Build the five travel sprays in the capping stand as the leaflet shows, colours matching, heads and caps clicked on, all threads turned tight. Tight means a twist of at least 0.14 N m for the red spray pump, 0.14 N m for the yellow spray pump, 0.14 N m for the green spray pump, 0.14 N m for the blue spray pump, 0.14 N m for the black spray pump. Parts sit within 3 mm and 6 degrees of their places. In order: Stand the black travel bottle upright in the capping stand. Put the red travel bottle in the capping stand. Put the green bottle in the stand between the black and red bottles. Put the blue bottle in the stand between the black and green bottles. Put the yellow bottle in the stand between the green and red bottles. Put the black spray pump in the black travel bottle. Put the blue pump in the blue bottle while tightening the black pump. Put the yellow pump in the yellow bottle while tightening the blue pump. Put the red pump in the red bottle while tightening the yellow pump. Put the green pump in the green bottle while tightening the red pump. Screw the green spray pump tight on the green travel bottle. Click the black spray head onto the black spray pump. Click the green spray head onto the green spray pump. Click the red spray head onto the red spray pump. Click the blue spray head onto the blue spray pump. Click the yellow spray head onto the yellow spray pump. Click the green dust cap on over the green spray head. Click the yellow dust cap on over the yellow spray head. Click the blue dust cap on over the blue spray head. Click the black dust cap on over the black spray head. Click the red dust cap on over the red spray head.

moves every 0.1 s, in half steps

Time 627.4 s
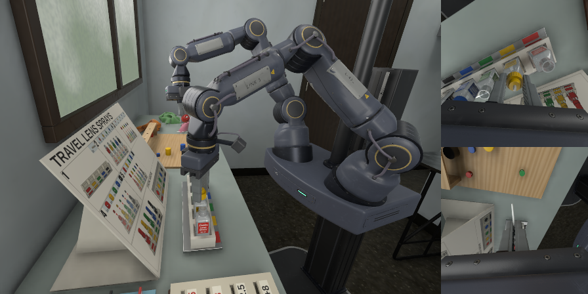C522 R467559451511596474592500539002e529476495 L490582367500600500463500407026e551492405

hold
L504500499500538500500
L504500499500578500500
L504500499500602500500
L504500498502614500500e505482461
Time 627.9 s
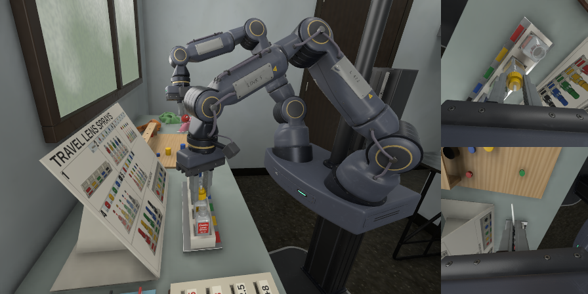C522 R467559451511596474592500539002e529476495 L490582367500600499420499440026e552489401

L504500498502618500500
L502502498500620498500
L502502498500622498500
L504502498500618500500
L504502498500618500500
